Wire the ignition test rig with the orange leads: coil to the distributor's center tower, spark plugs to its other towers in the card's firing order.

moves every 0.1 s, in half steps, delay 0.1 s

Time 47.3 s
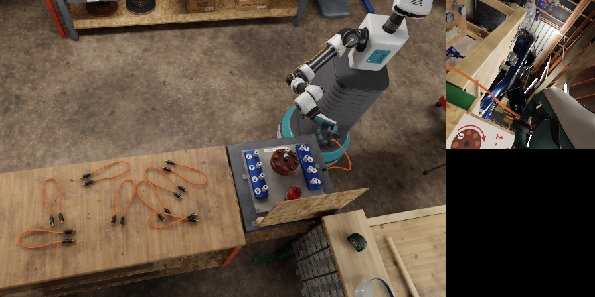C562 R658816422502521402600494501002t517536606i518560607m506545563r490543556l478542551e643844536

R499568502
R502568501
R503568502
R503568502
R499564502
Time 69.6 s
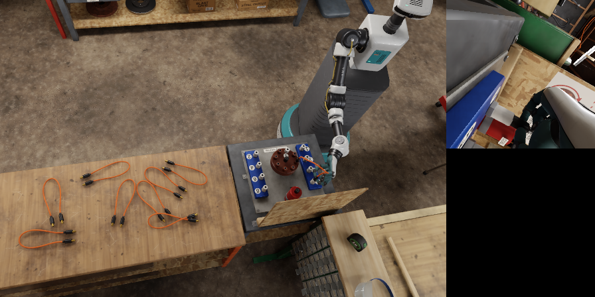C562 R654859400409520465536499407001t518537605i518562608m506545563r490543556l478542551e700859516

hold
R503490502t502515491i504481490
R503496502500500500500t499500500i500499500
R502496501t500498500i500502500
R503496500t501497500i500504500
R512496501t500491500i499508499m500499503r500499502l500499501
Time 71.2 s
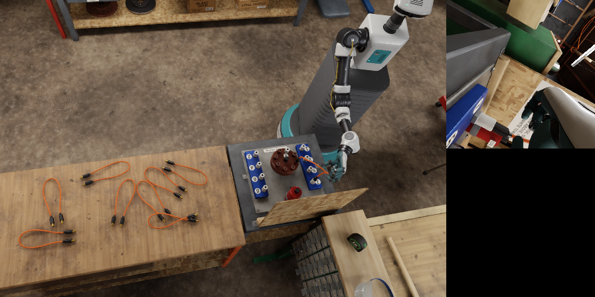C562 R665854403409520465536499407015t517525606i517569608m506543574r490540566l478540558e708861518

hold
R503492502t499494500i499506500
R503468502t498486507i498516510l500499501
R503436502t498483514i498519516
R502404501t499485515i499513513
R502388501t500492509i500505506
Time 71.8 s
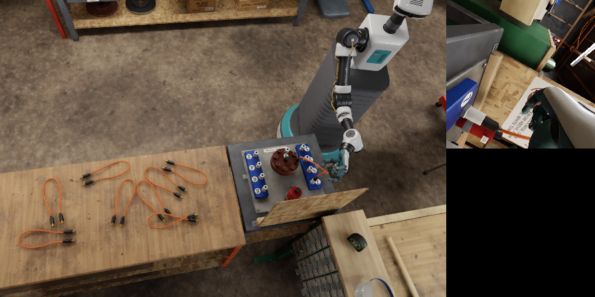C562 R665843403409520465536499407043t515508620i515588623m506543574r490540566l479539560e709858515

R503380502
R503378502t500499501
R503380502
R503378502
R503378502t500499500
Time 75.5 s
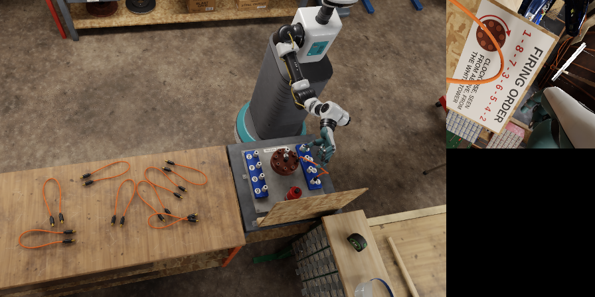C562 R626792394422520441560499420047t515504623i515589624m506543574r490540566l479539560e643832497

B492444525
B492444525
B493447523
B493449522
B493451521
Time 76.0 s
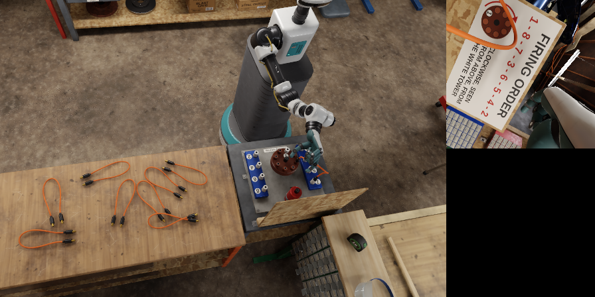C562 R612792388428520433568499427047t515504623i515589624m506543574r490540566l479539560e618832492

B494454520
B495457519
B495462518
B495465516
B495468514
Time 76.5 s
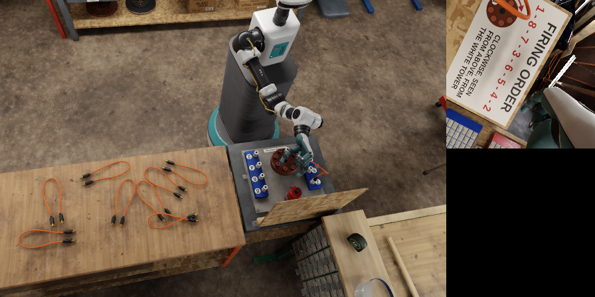C562 R604792382433520429573499431047t515504623i515589624m506543574r490540566l479539560e605832488

B496472512
B497477510
B497481509
B497485507
B498489505
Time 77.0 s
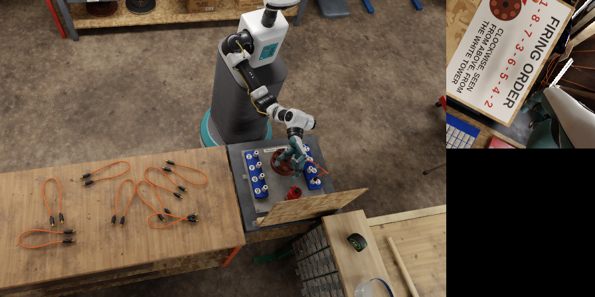C562 R599792379436520426576499435047t515504623i515589624m506543574r490540566l479539560e595832484

B499494502
hold
hold
hold
hold
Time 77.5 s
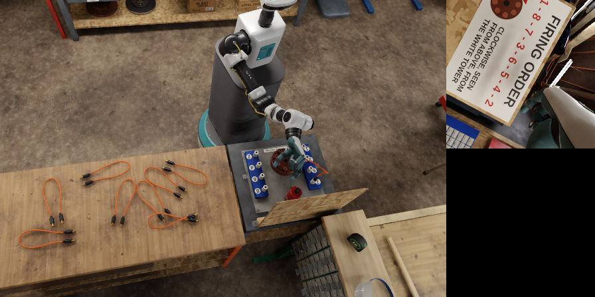C562 R598792379437520425576499435047t515504623i515589624m506543574r490540566l479539560e592832484

hold
R476510502504502491500
R452526502510504483500
R426540500514508473500
R411548500518510469500
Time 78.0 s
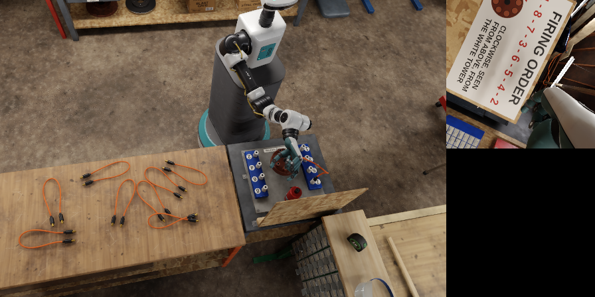C562 R591796378437529428575496434047t515504623i515589624m506543574r490540566l479539560e587835482

R404554499520512465500
R404554499520514463500
R404554499520518463500
R404552499519520464500
R402554498519522464500
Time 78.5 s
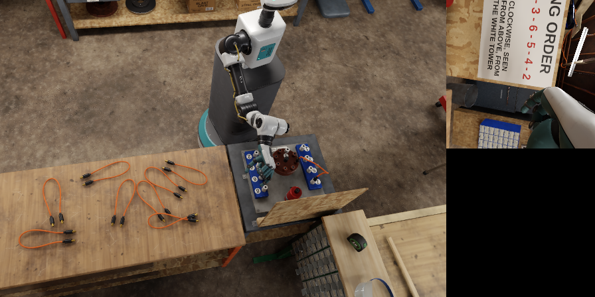C562 R569810378443557441564487425047t515504623i515589624m506543574r490540566l479539560e571840477

R404554496517522463500
R404554496515526462500
R402554498515528462500
R402556498515528462500
R402556498515530462500
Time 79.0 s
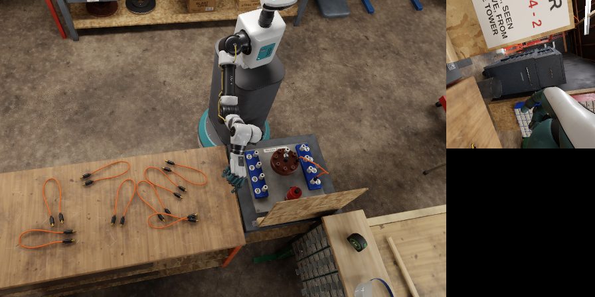C562 R544827377456582463541481411047t515504623i515589624m506543574r490540566l479539560e547842475

R400556499513532462500
R400556499513534462500
R402556498510536463500
R402556498509538464500
R400558499509538464500
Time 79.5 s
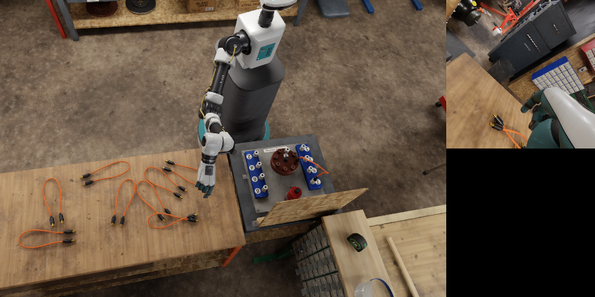C562 R519843377479596483507485401047t515504623i515589624m506543574r490540566l479539560e525840477

R400556499507540463500
R400556501504540464500
R404556502503540465500
R416550503503536472500
R438536504501528478500
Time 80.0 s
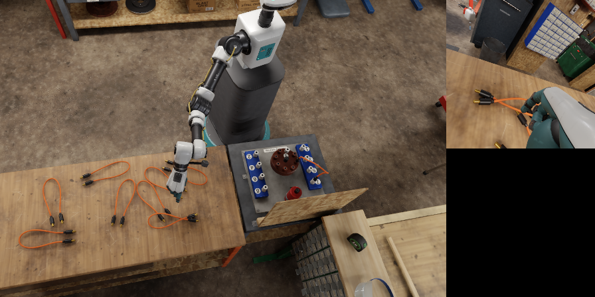C562 R494859376508599492469495405047t515504623i515589624m506543574r490540566l479539560e512835480

R466518502501516488500
hold
R502496504
R504494505499500502500
hold
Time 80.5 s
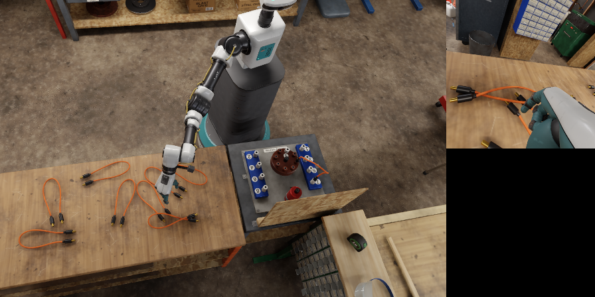C562 R485865376517598492456500410047t515504623i515589624m506543574r490540566l479539560e511832478

hold
R505512504500504500500
R509528504500508500500
R514542505500510500500
R511542505500510500500
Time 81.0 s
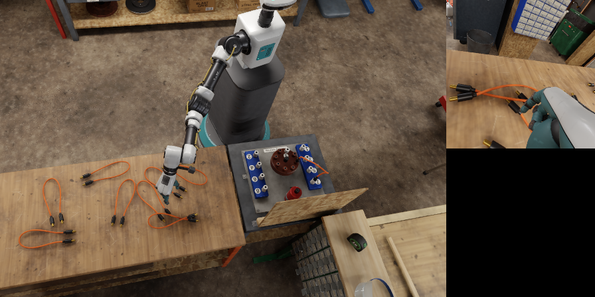C562 R486869376517598491453500412047t515504623i515589624m506543574r490540566l479539560e513835479

R506538505
R504530505
R505518511
R510508520
R515500531
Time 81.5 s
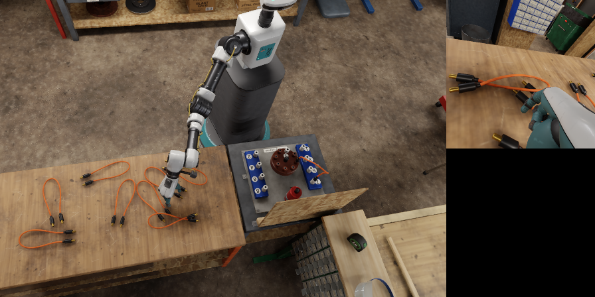C562 R488878377517598491450500414047t515504623i515589624m506543574r490540566l479539560e512839482

R520496537
R516494532
R510494520
R502496501
R497496490
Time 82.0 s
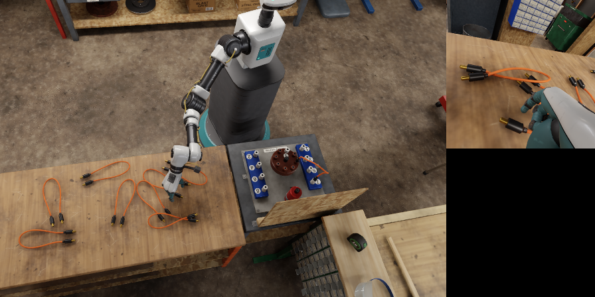C562 R491878383516598490450500414047t515504623i515589624m506543574r490540566l479539560e506843489

R496496492
hold
hold
R500494503
hold
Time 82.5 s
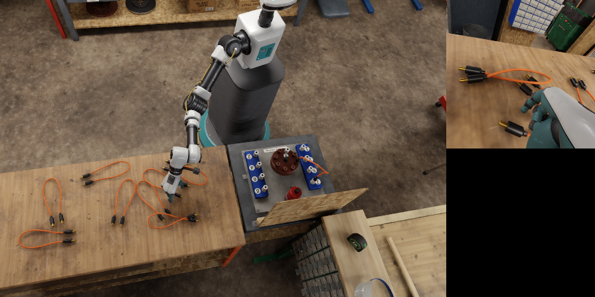C562 R490878381517598491450500414047t515504623i515589624m506543574r490540566l479539560e508842487

hold
R502500504497498500500t500504495i500496492
R502502504497496500500t500505493
R499504504500494500500i500496492
R500504503500494500500t500505491i500496492
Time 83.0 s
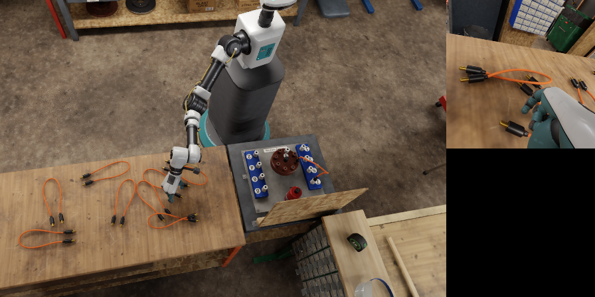C562 R490879381517598490451499413040t515509618i515584617m506543574r490540566l479539560e508843487

R503506502500494500500t500505492i500495493
R502506504500494500500t500505492i501496494
R502504504500494500500t501505495i501496497
R500504503500496500500i501496498
Rt500504498i500496499
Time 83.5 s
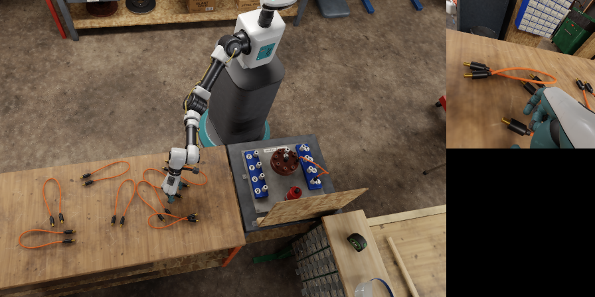C562 R490881381517598491456500410030t516515608i516578608m506543574r490540566l479539560e508842487

Rt500505499i501495500
Rt500505500i500495500
Ri500495500
Rt500502500i501495500
Rt500501500i501495500
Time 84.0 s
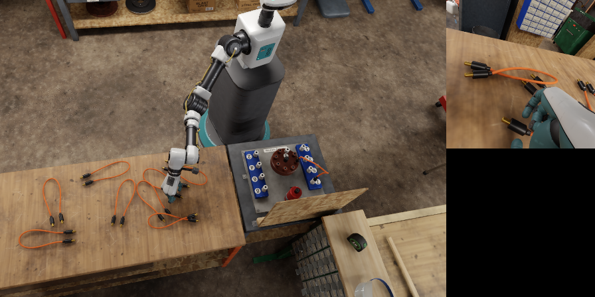C562 R490881381518598492456500410019t517522606i517570608m506543574r490540566l479539560e509842486

R504502505499498502500t500502500i500495500
R502502504499496502500t500503500i500495500
Rt500504500i500495500
Rt501504500i501495500
Rt501504500i501495500
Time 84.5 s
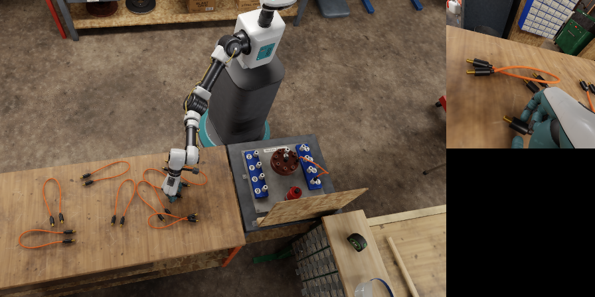C562 R490883381517598492458500409011t517526606i518562608m506543574r490540566l479539560e508843486

Rt501504500i501495500
Rt500504500i500495500
Rt500504498i500495497l500500499
Rt501517491i503484489m500500498r500501498l500501498
Rt503528482i506476479m500500497r500500497l501500497
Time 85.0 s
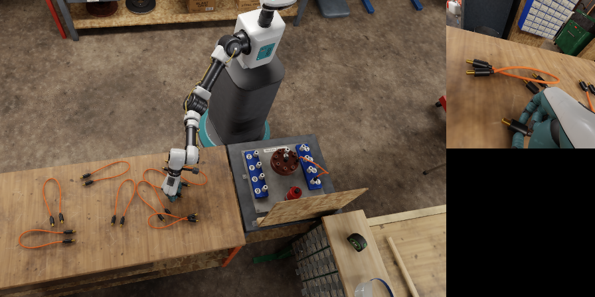C562 R490882381517598492458500409005t517530607i518558608m506543574r490540566l479539560e508843487

R502488504t504529480i507473476m500500497r500500497l501501497
R502476504t504530479i507471475m500500497r500500497
R500466503499500504500i507470474m500500497r500500497l501500498
R499462502497498510500t504529479m500500497r500500497l500500498
R497464500497496520500i508469473m500500497r500500497l500500498
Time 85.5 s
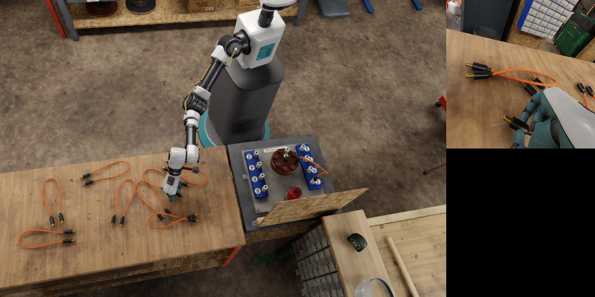C562 R490878381515599492458499409001t518535605i518559608m506543569r490540561l479540555e508842487

R494464498496496529500
R494466495494496535500m500500497r500501497l500501498
R494468495495494538500
R492470497496494536500
R492468497496494536500m500501498r499501499l500501498
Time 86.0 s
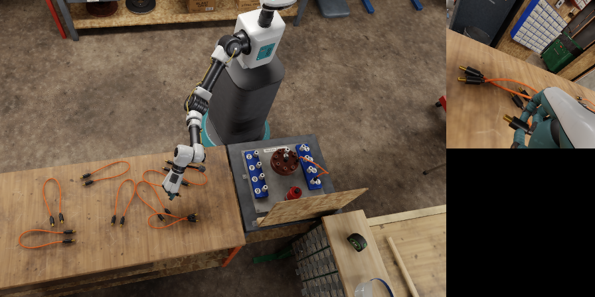C562 R487871379491599488463486408001t518535606i518559608m507543565r490541558l479541553e510843486

R492468497495494538500
R492468497495494538500
R492470497496494536500m500501499r500502499
R491468496496494536500
R491468496495490534500
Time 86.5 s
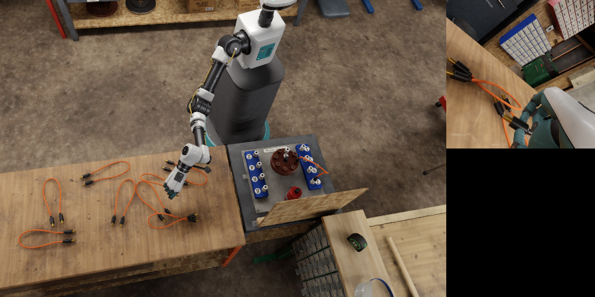C562 R484863377457589483477471407002t518535606i518559608m506545563r490542556l478542551e514847486

R491466496497486535500
R491462496497484535500
R492462494496482532500
R491462496496482532500
R489462495498482533500
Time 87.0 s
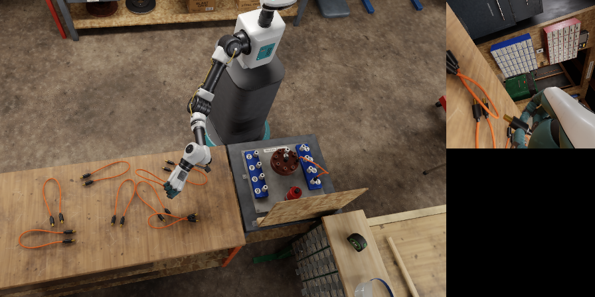C562 R480854374436572473499464407002t518535606i518559608m506545562r490543556l478542551e512848488

R489462495498482533500
R489462495496482532500t503527480i508468472
R491462496496480532500
R491462496499480532500
R488458496499480532500
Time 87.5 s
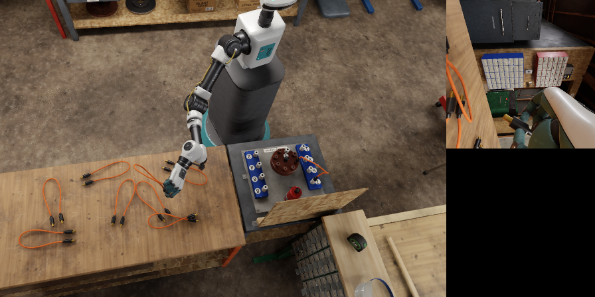C562 R477845372424550460525466409002t518535606i518559608m506545562r490543556l478542551e507847491

R489454495502480531500
R491448496505480531500
R492444497506480529500
R492440497508480530500
R491440496509480529500
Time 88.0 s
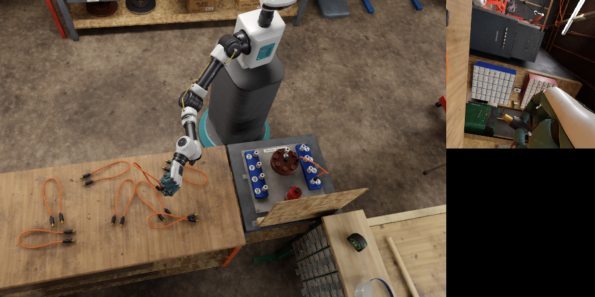C562 R474834369421532448547478414002t519535606i518559608m506545562r490543556l478542551e502843492

R491442496509480529500
R491440499509480529500
R493430500506484522500
R497420500505490514500
R500424503
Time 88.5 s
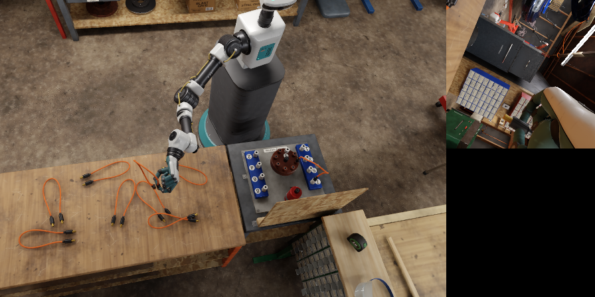C562 R472818367424517437564497423002t519535606i518559608m506545562r490543556l478542551e497835491

R502436504500498503500
R500462503
hold
hold
hold
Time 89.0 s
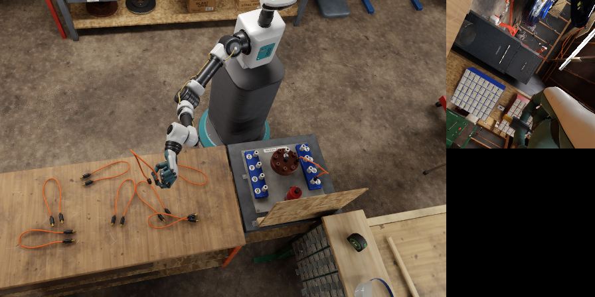C562 R472806367425516435565500424002t519535606i518559608m506545562r490543556l478542551e498831487

hold
hold
hold
hold
R501496506
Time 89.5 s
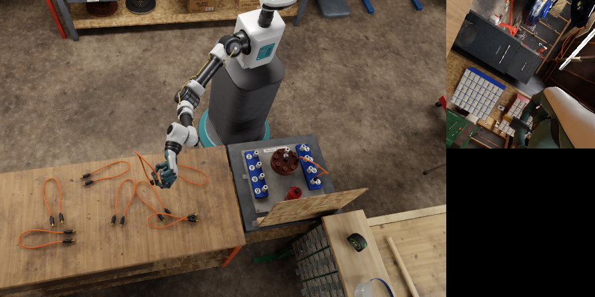C562 R472806367425516435565500424002t519535606i518559608m506545562r490543556l478542551e498831487

Rt502527481i508468471
hold
hold
hold
R518478513
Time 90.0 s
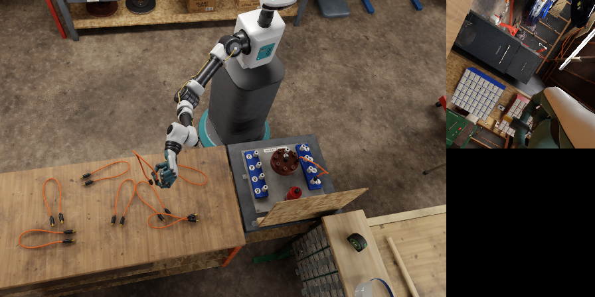C562 R471806367425516435565500424002t518535606i518559608m506545562r490543556l478542551e498831487

R538460523502500501500
R558442535
R569434541503498502500
R574430544503498502500
R576428545503500502500
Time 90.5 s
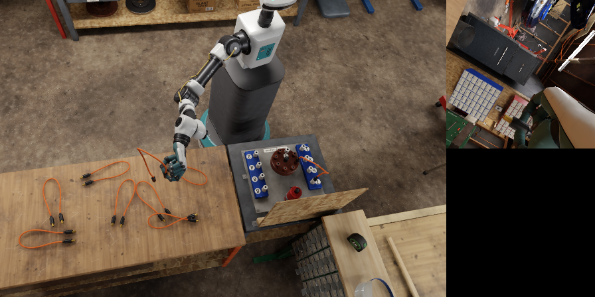C562 R482797373425516435566501425002t518535606i518559608m506545562r490543556l478542551e498830487

R576430545502500504500
R575430547
R572430550
R572430555502500501500
R569432558
